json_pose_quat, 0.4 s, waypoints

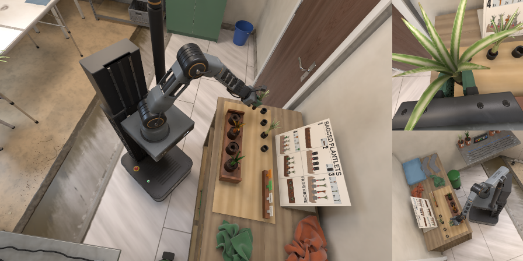R 375 495 187, 67 52 -53, 61 -80 -1, 17. Base. Camera 468 -260 965, -25 41 -88, 74 67 11
{"arm": {"position": [0.375, 0.495, 0.187], "rotation": [0.160, -0.828, -0.277, -0.460], "gripper": 0.017}, "base": [0.000, 0.000, 0.000]}

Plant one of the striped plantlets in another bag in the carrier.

{"arm": {"position": [0.335, 0.392, 0.192], "rotation": [0.146, -0.837, -0.255, -0.461], "gripper": 0.007}}
